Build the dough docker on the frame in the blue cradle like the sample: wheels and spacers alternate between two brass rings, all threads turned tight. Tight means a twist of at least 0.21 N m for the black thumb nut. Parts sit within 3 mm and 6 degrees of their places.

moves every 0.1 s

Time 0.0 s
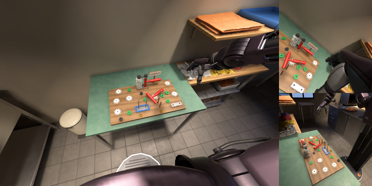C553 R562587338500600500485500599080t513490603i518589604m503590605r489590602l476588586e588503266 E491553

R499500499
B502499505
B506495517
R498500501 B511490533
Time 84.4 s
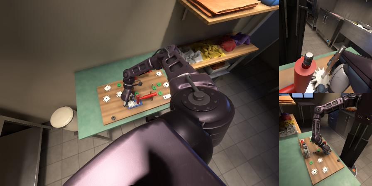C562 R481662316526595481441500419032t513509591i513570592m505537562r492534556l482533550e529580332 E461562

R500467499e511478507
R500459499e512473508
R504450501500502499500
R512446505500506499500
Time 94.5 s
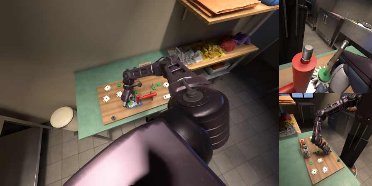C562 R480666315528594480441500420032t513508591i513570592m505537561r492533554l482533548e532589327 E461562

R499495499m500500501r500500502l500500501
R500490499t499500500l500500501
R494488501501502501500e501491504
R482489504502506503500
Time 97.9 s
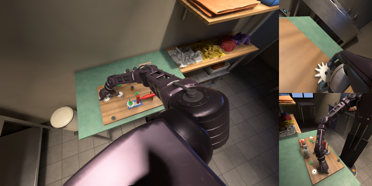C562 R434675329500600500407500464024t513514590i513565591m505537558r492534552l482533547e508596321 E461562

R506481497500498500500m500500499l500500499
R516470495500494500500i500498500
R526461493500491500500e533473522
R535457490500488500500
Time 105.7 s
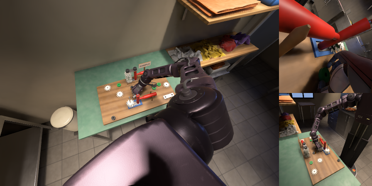C562 R490674338480596517437500423023t513515590i513564591m505537561r492534555l482533550e551587323 E461562

hold
hold
Ri499502501
Rt501511500i501489501
hold
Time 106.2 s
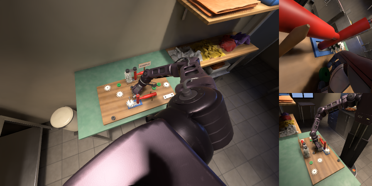C562 R490674338480597516437500423021t513516591i513563591m505537563r492534556l482533550e551587324 E461562

Rt501510500
Rt500497500i500500499
Rt500499498i501497497m500500497r500500498l501500498
hold
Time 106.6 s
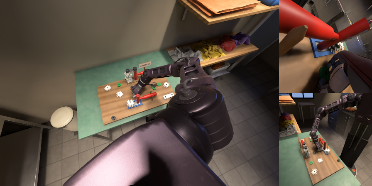C562 R490674338480597516437500423016t514520591i514561592m505537562r492534556l482533550e551587324 E461562

Rt500503499i501495499r500500497l501500498
R500499499m500500497l500500498
R500496499r500500498l500500498
R500490499t501504499i501495500m500500497r500500498l500500498
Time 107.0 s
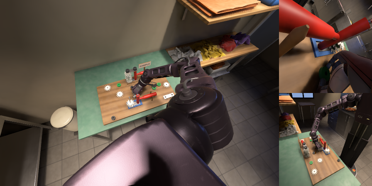C562 R490674338480597516437500423015t513519590i514559591m505537558r492534552l482533547e551586323 E461562

R499481498i500496500m500500497r500500498l500500498
R498472497t501502500i500498500r500500498
R497463494r499501499l500501499e514475505
R495455490m500500501l500501500e516471505
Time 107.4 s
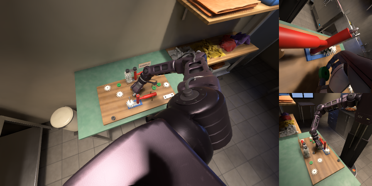C562 R490666337481597517437501423015t514520591i514559592m505537555r492534550l482533545e555580325 E461562

R492449484500499500500t499502499i500497499e517470503
R489444477e516472501
R486446471499498500500t500504499i501495499e513476500
R483453466499497500500i501495498e508481501
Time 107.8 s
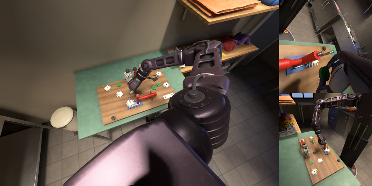C562 R486644329480597517438501422015t514520590i514558592m505537556r491534550l482534545e562568325 E461562

R483468465t500505499i501494498m500500499r500501499l500500499
R484484467499498500500
R487500474499498500500m500501498r500501498l500501499
R492511484t500504499i500496499
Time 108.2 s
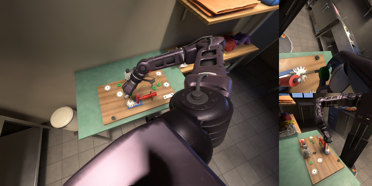C562 R480636317480597516440500420015t514520591i514558592m505537555r491535549l482534544e561567327 E461562

R496512493t500503499i500497499m500500501r500500501l501500500
Rl501499501
R500502499m500499502r500499502
R500500499
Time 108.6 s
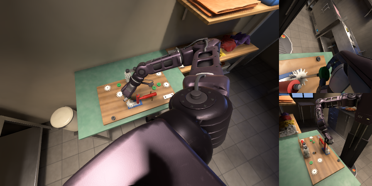C562 R479639316480597515441500420015t514520591i514558592m505537556r491535550l482534545e559568327 E461562

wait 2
R500501500
R500502500
R500504500
R500505499
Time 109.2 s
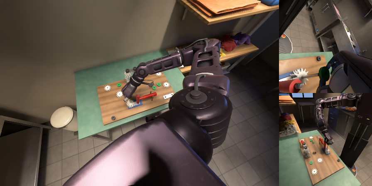C562 R480640316480597515440500420015t514520591i514558592m505537556r491535550l482534545e559569327 E461562

R500505499
R500505499
R499503499
hold
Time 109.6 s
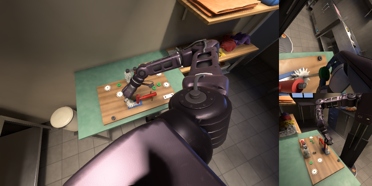C562 R480642316480597515441500420015t514520591i514558592m505537556r491535550l482534545e559570327 E461562

hold
hold
R499503499495500493500
R499506500490500486500
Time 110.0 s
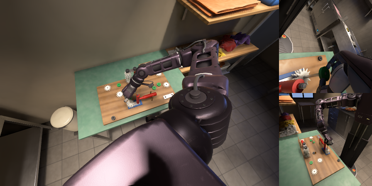C562 R480642316482598513440500420015t514520591i514558592m505537556r491535550l482534545e558570327 E461562

R497508501486500480500
R497509501484500478500
R497513501484500478500
R498518500486500480500
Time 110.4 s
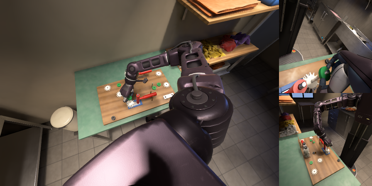C562 R480645316506600495441500420015t514520590i514558592m505537556r491535550l482534545e546574331 E461562

R498526500489500484500e466516502
R499531499492500489500e471518499
R499532499496500494500i501495498l500500501e479518496
R500528499e487516495
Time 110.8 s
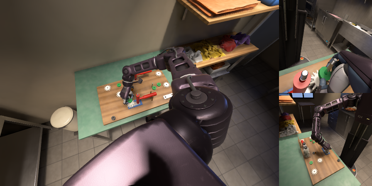C562 R480657316526595480441500420015t514520590i514558592m505537556r491535550l482534545e534581331 E461562

R500517499
Rt500502500i500496499
hold
hold
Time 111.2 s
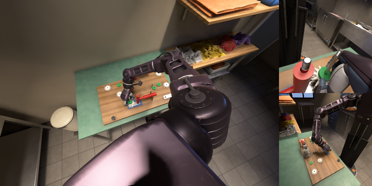C562 R480662316526595481441500420015t514520591i514558592m505537556r491535551l482534546e533584330 E461562

Rt500503499
hold
R499500500
hold
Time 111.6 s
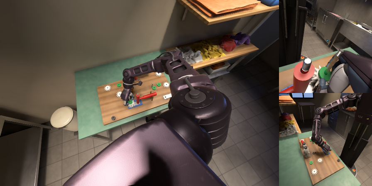C562 R480662316526595481441500420015t514520591i514558592m505537556r491535551l482534546e533584330 E461562

R499500500
R500500500
hold
hold
Rt500501500i500498500
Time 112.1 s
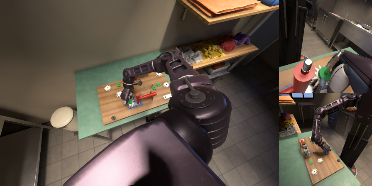C562 R480662316526595481441500420015t514520591i514558592m505537556r491535551l482534546e533584330 E461562

Rt500499500i500499500
Rt500498500i500502500
Rt499495500i499504499
Rt499491500i499511499m500500502r500500501l500500501
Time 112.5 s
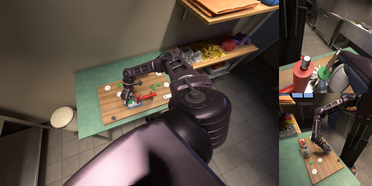C562 R480662316526595481441500420020t513516591i514562592m505537557r491535551l482534546e533584330 E461562

Rt499491501i499511500m500500504r500500502
Ri499507500m500500504r500500503l500500501
Ri500502500m500500503r500500502l500500501
Rm500500502r500500502l500500501
Rl500500501
R499499499m500500501l501500501
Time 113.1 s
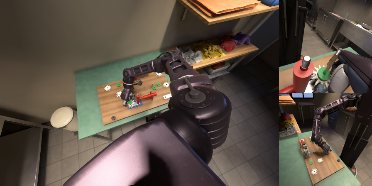C562 R480662316526595481441500420032t513508592i513571592m505536562r491534554l481534548e533584330 E461562

R499498499r500500501
R500495499l501500501
R500490499r500499501
R496489503501502501500
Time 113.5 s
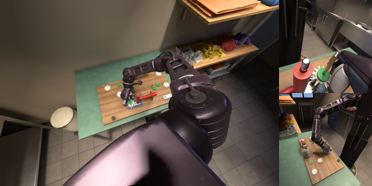C562 R480660316526595481440500420032t513508592i513571592m505536562r491534555l482534549e533583330 E461562

R488491510503505504500l500499501
R478498521506509507500
R469507531509514510500
R463515536512516512500
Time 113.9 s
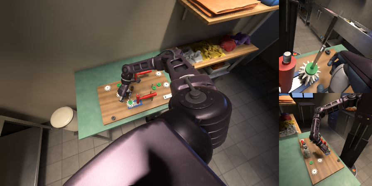C562 R473659324516598485432500427032t513508592i513571592m505536562r492534556l482533550e532583330 E461562

R462520537513516512500e483512496
R468521531511514510500e482512495
R477520522509511507500
R486515513506507504500
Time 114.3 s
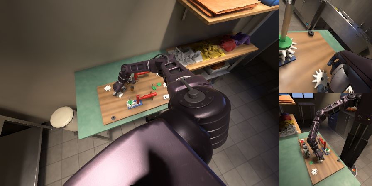C562 R461666336502600496420500440032t513508592i513571592m505536562r492534556l482533550e526588328 E461562

hold
hold
hold
hold
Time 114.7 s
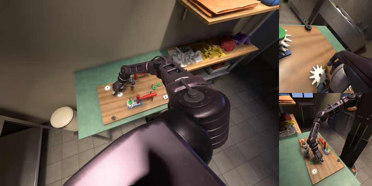C562 R458669338500600500418500443032t513508592i513571592m505536562r492534556l482533550e524589328 E461562

hold
hold
R499500498
hold
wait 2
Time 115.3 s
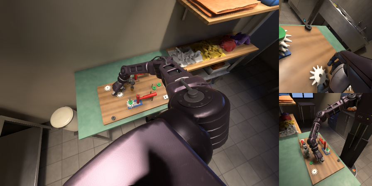C562 R458669338500600500418500443032t513508592i513571592m505536562r492534556l482533550e524589328 E461562

R500505499
R500510498501501500500
R500513498
R500512499
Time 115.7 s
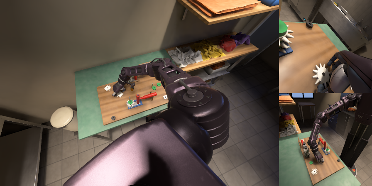C562 R458673338500600500417500444032t513508592i513571592m505536562r492534556l482533550e523591326 E461562

R499508499
R500505499
hold
hold
hold
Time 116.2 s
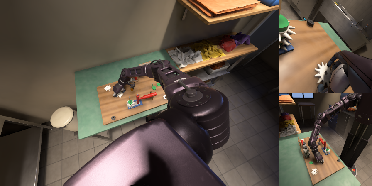C562 R458674338500600500417500444032t513509591i513571592m505536562r492534556l482533550e522593326 E461562

Rt501510499i501489500
Rt500503500i500497500
Ri500498499m500500498r500500498l500500498
Rt500502499i500497499m500500497
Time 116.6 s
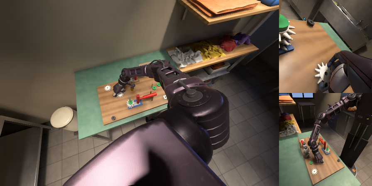C562 R458674338500600500417500444026t513513591i513566592m505536562r492534556l482533550e522593325 E461562

Rr500500497l501500498
R499499499m500500498l501501498
R499495499m500500498r500501498
R500489499t500503500
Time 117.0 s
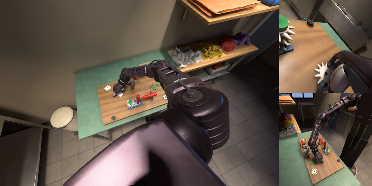C562 R458674338500600500417500444024t513513590i513564591m505536559r492534552l482533547e522592326 E461562

R502480498500499500500r500501499
R504470495500498500500
R507460491500497500500
R512453486500494500500e528469513
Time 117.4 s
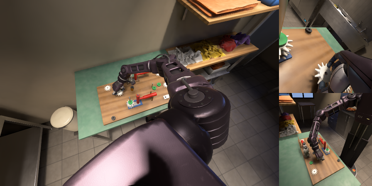C562 R460664336500600501419501442024t513514591i513564591m505536558r492535552l482534547e529586329 E461562

R518449481499492500500e532466511
R524449476499490500500e535468507
R528452472499488500500e535471503
R530458469499486500500
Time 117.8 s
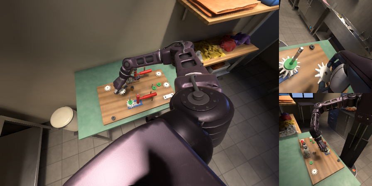C562 R468644328499600501426500432023t513514591i513564591m505536558r492535552l482534547e542573332 E461562

R530469469499486499500
R529482470499487499500
R522496477499490499500
R514508486499493500500
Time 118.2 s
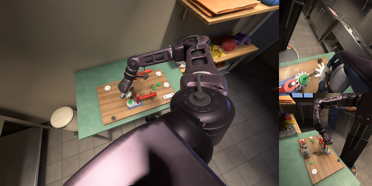C562 R479636318500600501439500421023t513514591i513564591m505536558r492535552l482534547e552568331 E461562

R506511493
hold
hold
R499500499
hold
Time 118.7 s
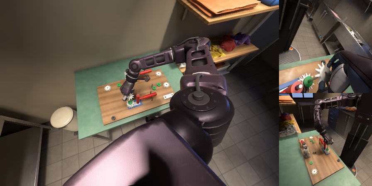C562 R480639316500600500441500419023t513514591i513564591m505536558r492535552l482534547e552570330 E461562

hold
R500501498
R499503498
R499505498
R499505499
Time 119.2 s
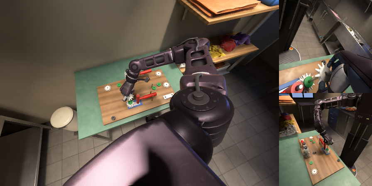C562 R480640316500600500441500419023t513514591i513564591m505536558r492535552l482534547e552570330 E461562

R500506499
R500505499
R500504498
R499501499
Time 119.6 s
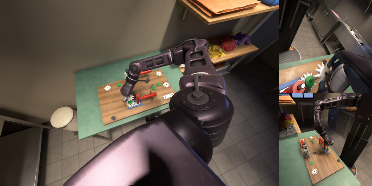C562 R480642316500600500441500419023t513514591i513564591m505536558r492535552l482534547e551571330 E461562

hold
hold
hold
R499504499497500494500
R499510499493500489500
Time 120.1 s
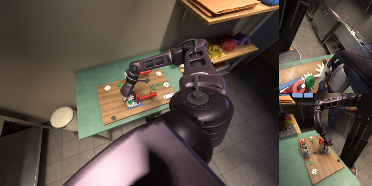C562 R480642316500600500441500419023t513514591i513564591m505536558r492535552l482534547e550572330 E461562

R498516500490500485500
R498522500489500484500m500500501
R498526500490500486500t501501500e469515502
R499528499493500490500r500500501l500500501
